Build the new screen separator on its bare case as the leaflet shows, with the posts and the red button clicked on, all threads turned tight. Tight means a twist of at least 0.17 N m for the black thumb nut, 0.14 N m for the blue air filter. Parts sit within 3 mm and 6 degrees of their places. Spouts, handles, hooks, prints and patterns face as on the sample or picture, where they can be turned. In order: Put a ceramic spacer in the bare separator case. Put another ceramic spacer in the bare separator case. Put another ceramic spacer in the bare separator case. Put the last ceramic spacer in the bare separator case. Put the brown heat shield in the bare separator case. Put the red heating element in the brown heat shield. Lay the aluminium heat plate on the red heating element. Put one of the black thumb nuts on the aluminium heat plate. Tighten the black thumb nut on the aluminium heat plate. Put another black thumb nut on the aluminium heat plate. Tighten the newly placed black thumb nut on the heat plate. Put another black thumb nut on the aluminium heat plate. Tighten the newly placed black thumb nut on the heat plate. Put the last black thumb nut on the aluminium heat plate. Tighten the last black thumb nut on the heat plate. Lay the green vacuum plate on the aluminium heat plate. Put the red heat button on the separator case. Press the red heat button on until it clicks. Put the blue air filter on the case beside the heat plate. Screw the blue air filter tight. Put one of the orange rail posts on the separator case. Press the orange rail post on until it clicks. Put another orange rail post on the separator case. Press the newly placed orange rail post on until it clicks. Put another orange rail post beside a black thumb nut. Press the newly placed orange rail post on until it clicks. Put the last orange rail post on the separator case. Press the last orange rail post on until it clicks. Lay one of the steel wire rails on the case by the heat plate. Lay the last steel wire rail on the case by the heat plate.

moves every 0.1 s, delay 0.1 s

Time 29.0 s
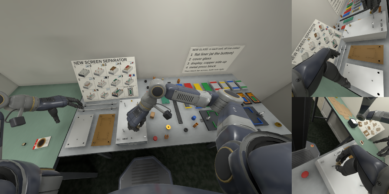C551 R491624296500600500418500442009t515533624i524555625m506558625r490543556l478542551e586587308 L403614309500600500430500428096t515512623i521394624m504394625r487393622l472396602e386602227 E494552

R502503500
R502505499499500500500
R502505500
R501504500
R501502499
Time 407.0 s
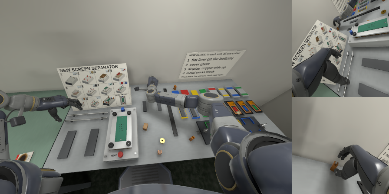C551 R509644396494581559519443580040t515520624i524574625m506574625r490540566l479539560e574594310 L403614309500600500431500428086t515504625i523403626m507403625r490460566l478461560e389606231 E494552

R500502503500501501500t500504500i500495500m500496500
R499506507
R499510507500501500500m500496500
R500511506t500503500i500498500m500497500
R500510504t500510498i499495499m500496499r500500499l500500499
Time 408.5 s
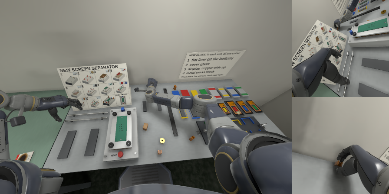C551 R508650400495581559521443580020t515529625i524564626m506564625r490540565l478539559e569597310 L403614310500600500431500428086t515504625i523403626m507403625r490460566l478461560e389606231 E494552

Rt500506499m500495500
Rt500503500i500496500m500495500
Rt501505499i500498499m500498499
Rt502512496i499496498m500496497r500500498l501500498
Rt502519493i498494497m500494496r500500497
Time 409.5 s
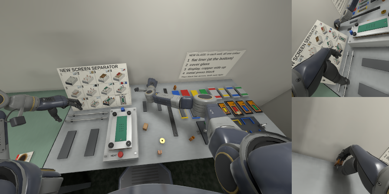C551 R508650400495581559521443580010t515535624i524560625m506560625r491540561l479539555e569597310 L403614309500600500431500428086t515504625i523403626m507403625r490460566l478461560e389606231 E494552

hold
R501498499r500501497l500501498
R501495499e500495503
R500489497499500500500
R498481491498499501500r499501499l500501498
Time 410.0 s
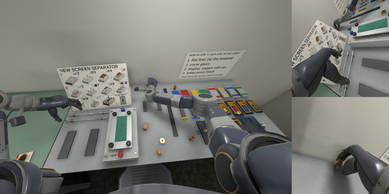C551 R508649400495581558521444580010t515535624i524560625m506560625r491541557l479540552e569596310 L403614309500600500431500428086t515504625i523403626m507403625r490460566l478461560e389606231 E494552

R496474484496498501500
R492471473494496501500e517487501
R488471463492494502500r500502499e517486501
R485477456490493502500e515489499
R484483453489493502500e510492499
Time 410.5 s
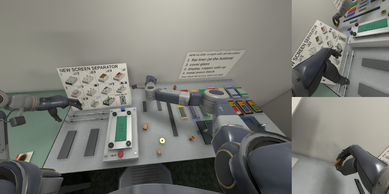C551 R503635386489587549516453587010t515535624i524560625m506560625r490543556l478541551e577590311 L403614309500600500431500428086t515504625i523403626m507403625r490460566l478461560e388606231 E494552

R483488452488493501500e507493500
R483490451488493501500e503494501
R482491450487492501500e500495502
R482491450487492501500e497496503
R482491450488493500500e495498504
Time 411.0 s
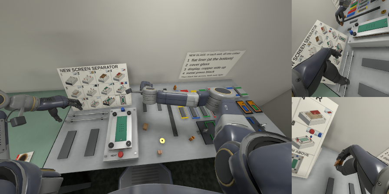C551 R493630359482595526504474596010t515535624i524560625m506560625r490543556l478541551e581587311 L403615309500600500431500428086t515504625i523403626m507403625r490460566l478461560e389606231 E494552

R482491451488493500500e490497505
R483493454488493500500e488498505
R485496458490493499500e487500505
R489501469492495499500e490501504
R493504480495497500500
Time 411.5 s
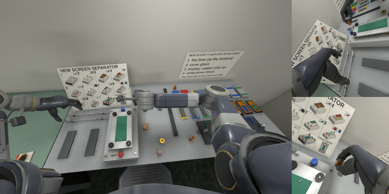C551 R485626335480598506492492599010t515535624i524560625m506560625r490543556l478541551e575586313 L403615310500600500431500428086t515504625i523403626m507403625r490460566l478461560e389606231 E494552

R497504490
R500504496499499500500
hold
hold
hold
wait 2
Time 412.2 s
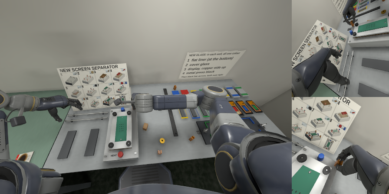C551 R483628330481598500489498599010t515535624i524560625m506560625r490543556l478541551e573587314 L403614310500600500431500428086t515504625i523403626m507403625r490460566l478461560e389606231 E494552

R502500501
hold
hold
Rt501516495m499491496
R500501498500501500500
R500502498
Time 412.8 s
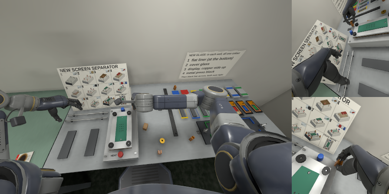C551 R483629330481598500489497599010t515535624i524560625m506560625r490543556l478541551e574587313 L403614310500600500431500428086t515504625i523403626m507403625r490460566l478461560e389606231 E494552

R501504499500501499500
R501506499
R501507499
R501506499
R501503499
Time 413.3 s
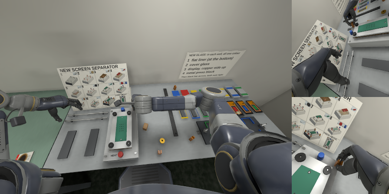C551 R483632330482598501491498600010t515534624i524559625m506559625r490543556l478541551e573588313 L403614310500600500431500428086t515504625i523403626m507403625r490460566l478461560e389606231 E494552

hold
hold
Rt500509498i499496499m500496499
R501500499t501500500i500499500m500499500
Rt500499500i500501500m500501500
R501500499t500497500i500503500m500503500
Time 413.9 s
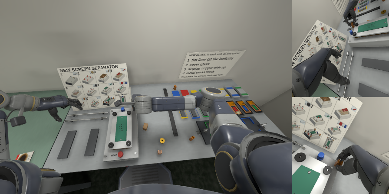C551 R483632330482598501491498600011t515534625i524560625m506560626r490543556l478541551e573589313 L403614310500600500431500428086t515504625i523403626m507403625r490460566l478461560e389606231 E494552

R501497499500500498500t500497500i500504500m500504500
R500492498500500495500t500494500i500506500m500506500r500499502l500499501
R499485499500500491500t500496500i500504500r500496503l500498505
R498482499500501489500r500499505l500499504
R498484499500501491500r500499503e480482510
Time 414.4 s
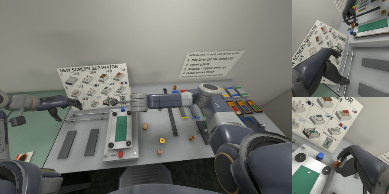C551 R483628330491600500491499600024t515527625i524566625m506567625r490541558l478540554e568585315 L403614310500600500431500428086t515504625i523403626m507403625r490460566l478461560e388606231 E494552

R499488499500500494500r500501505l501499504
R501493499500500497500l501499504
Rl501499504
Rr500500502
Rl500500501
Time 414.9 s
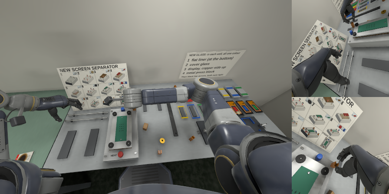C551 R482623330499600500491500600025t515527625i524566625m506567625r490541564l479539559e562580318 L403614310500600500431500428086t515504625i523403626m507403625r490460566l478461560e389606231 E494552

Rr500499501
Rr500499501
R501500499t500506500i500495500m500495500
hold
R501501499t500506500i500495500m500495500
Rt500506500i500495500m500495500
Ri500495500m500495500
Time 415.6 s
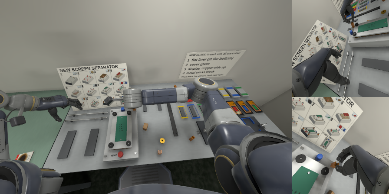C551 R482624330499600500491500600014t515533625i524562625m506562625r490540566l479539560e562580318 L403614310500600500431500428086t515504625i523403626m507403625r490460566l478461560e389606231 E494552

Rt501512496i499494498m500494497r500500499l500500499
R501500499t500501500i500498500m500498500r499500500l501500500
Rt500498500
Rr500500501
R501500499
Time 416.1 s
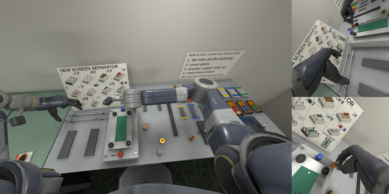C551 R482624330499600500491500600003t515539624i524556625m506557625r490540566l479539560e562580318 L403614310500600500431500428086t515504625i523403626m507403625r490460566l478461560e389606231 E494552

R501502499
R501504499
R501505499
R501505499
R501506499
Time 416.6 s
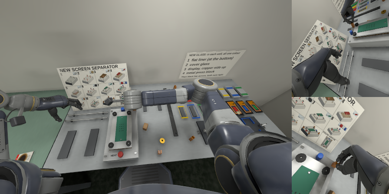C551 R482626330499600500491499600005t515537624i524556626m506557626r490540566l479539560e562581318 L403614310500600500431500428086t515504625i523403626m507403625r490460566l478461560e389606231 E494552

R501507499
R502509499499500499500m501500500
R502511498
R502513497
R502514497m500501501
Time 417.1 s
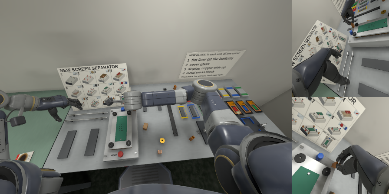C551 R482627331499600501491499600006t515536624i524557626m507556624r490540566l479539560e562582318 L403614310500600500431500428086t515504625i523403626m507403625r490460566l478461560e389606231 E494552

R502514497t501501501
Rt501503500i499495499m499497499r500500499
Rt501512496i498491497m499494497r500500497l500500498
Rt501515495m499493497
Rt501512496i499494498m500495498r500500497l501500497
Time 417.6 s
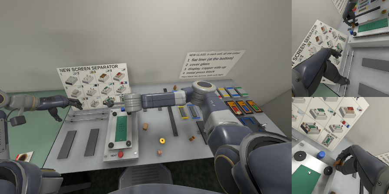C551 R482631330500600500491500600011t514533625i524559626m506559626r490540565l479539559e562583317 L403614310500600500431500428086t515504625i523403626m507403625r490460566l478461560e389606231 E494552

R501500498t500505499i500497499m500498499r500500499l501500500
R501499498t500499500i500499500m500499500r500500502l500500502
Rt500498500i500501500m500501500r500500502l500500502
Rt500497500i499502500m500502500
Rt500496500i499503500m500504500
Rt500493500i500508499m500507499
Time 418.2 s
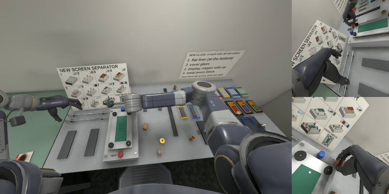C551 R482631330500600500491500600015t514532625i524561627m507561626r490540565l479539559e562584317 L403614309500600500431500428086t515504625i523403626m507403625r490460566l478461560e389606231 E494552

Ri500509499m500508500r500500501
Ri500505499m500504499
Rm500501500
Rt501501500i500497500m500498500
R501498499
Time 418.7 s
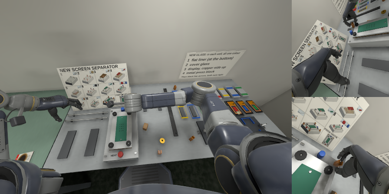C551 R482631330500600500491500600029t514525625i524569625m507569625r490540566l479539559e562584317 L403614310500600500431500428086t515504625i523403626m507403625r490460566l478461560e389606231 E494552

hold
hold
R501498500
R501495500
R502490500e501493502
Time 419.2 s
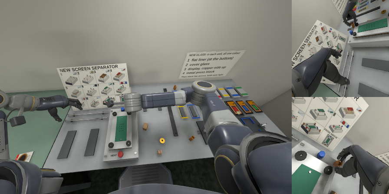C551 R482630330500600500491500600026t515526625i524567626m507567626r490540566l479539559e562583317 L403614310500600500431500428086t515504625i523403626m507403625r490460566l478461560e389606231 E494552

R502486499500499501500e501490502
R501485499
R501488500
R501493500
R501497499
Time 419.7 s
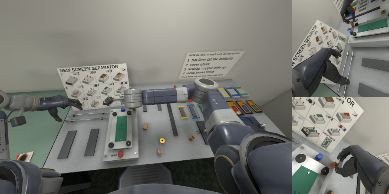C551 R482624330499600500490500600026t515526625i524567626m507567626r490540566l479539559e563580318 L403615310500600500431500428086t515504625i523403626m507403625r490460566l478461560e389606231 E494552

R501499499
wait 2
Rt500507500i500494500m500494500
R501501499
Ri500494500m500494500
Rt500506500i500494500m500494500
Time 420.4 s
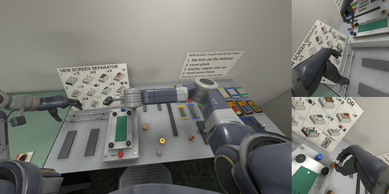C551 R482624330499600500490500600015t515532625i524562626m507562626r490540566l479539559e563580318 L403615310500600500431500428086t515504625i523403626m507403625r490460566l478461560e389606231 E494552

Rt501514496i499493498m499493497r500500499
R501500499t500503499i500497499m500497499r500500501
Rr500500501
R501501499
Ri500501501
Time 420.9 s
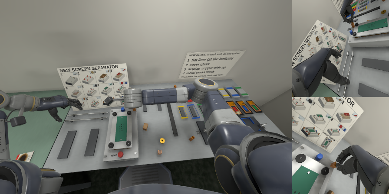C551 R482624330499600500490500600003t515538624i524556625m506556625r490540566l479539559e563580318 L403615310500600500431500428086t515504625i523403626m507403625r490460566l478461560e389606231 E494552

Rm500500501
R501502499
R501504499
R501506500
R502506500
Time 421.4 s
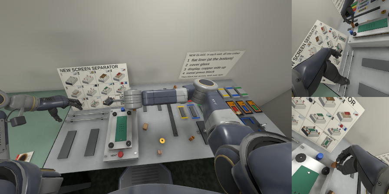C551 R482626330499600500490500600005t515537624i524557626m506557626r490540566l479539559e563581318 L403615310500600500431500428086t515504625i523403626m507403625r490460566l478461560e389606231 E494552

R502506499
R501507498
R501509498
R501511498m500501500
R502513498
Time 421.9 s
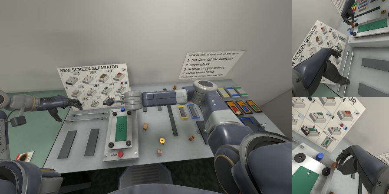C551 R482628331499600501491499600006t515537624i524558626m506557625r490540566l479539559e563582318 L403615310500600500431500428086t515504625i523403626m507403625r490460566l478461560e389607231 E494552

R502514498i500497499
Rt501505499i499494498m499495498r500500499
Rt502512496i498490496m499491496r500500497l500501498
Rt503521492i497486495m499487494l501500497
R502513499500500499500t504524490i497485494m499486493r500500497l501500497
Rt504524490i497484494m499485493r500500497l501500498
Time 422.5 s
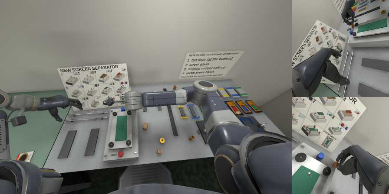C551 R482628331498600500491499600004t514539623i524558626m506558625r490540564l479539557e563583318 L403615310500600500431500428086t515504625i523403626m507403625r490460566l478461560e389607232 E494552

Rm500486493r500500497l500500498
R503512499t504522491i496486495m500487494r500500497l500500498
R503509499t504520492i496488495m500488494r500500497l500500498
R503504499t504517494i496490496m499489495l500501498
R503498499t503514495i497490496m499490496r499501498l500501498e500494502
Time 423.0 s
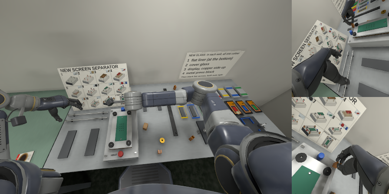C551 R482628331499600501490499600003t514539623i525557626m506558625r491540559l479539553e563583318 L403615310500600500431500428086t515504625i523403626m507403625r490460566l478461560e389606232 E494552

R503491498t503512496i497491497m499491497
R503488498t502511496i498493497m500494497r500501498l500501499
R502488498t501508498i499497499m500496498r500501499
R501493498t500493503i501505501m500505502r500500506l500499506
Rm500504502
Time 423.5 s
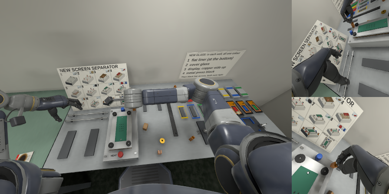C551 R482624330499600500491500600000t515543622i523553624m506553623r490541557l479541552e563580318 L403614309500600500431500428086t515504625i523403626m507403625r490460566l478461560e388606231 E494552

Rl500499504
Rr500500502l500500502
Rt500495500i500504500m500505500r500500502l500500502
Rt500488500i500511500m500512500r500500502
R501500499r500500502
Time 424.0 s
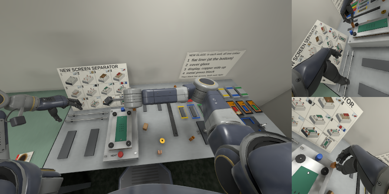C551 R482624330499600500490500600009t515535624i524559625m506559625r490540565l478539559e562580318 L403614310500600500431500428086t515504625i523403626m507403625r490460566l478461560e389606231 E494552

R501501499
hold
R501501500
R501502500
R501504499
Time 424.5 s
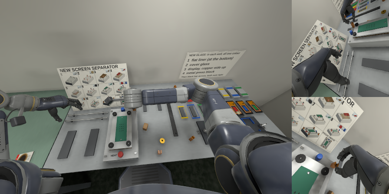C551 R482624330499600500490500600027t515525624i524568625m506568625r490540566l478539559e562580318 L403614310500600500431500428086t515504625i523403626m507403625r490460566l478461560e389606231 E494552

R501506499
R501508500
R501510500
R501509500
R501506499
